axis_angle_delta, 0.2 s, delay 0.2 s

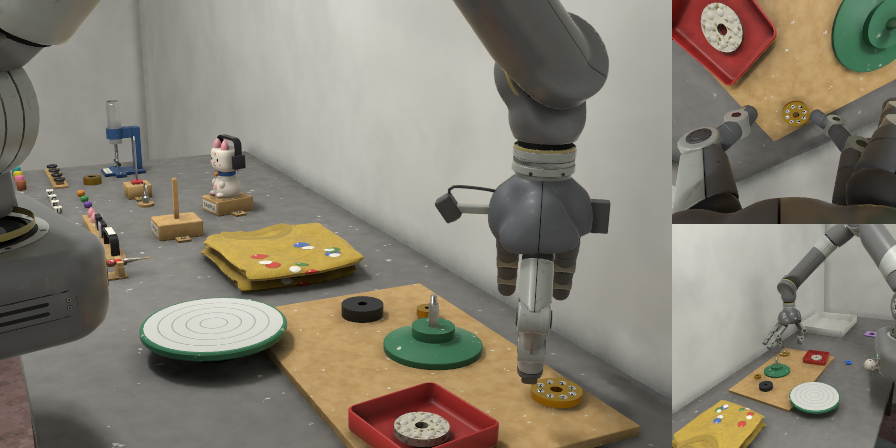R 543 -231 87, 0 1 -100, 77 64 0, 73, tips 0 -49 176, 30 124 157, 0 47 178, -30 124 157. Camera -114 -771 453, 58 77 -28, 80 -60 -1

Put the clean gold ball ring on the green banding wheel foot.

position: 3.7 -0.6 -2.0; rotation: -0.50 -0.86 0.09 0.4; gripper: 7.3; thumb: 0.0 0.0 0.0; index: 0.0 0.0 0.0; middle: 0.0 0.0 0.0; ring: 0.0 0.0 0.0
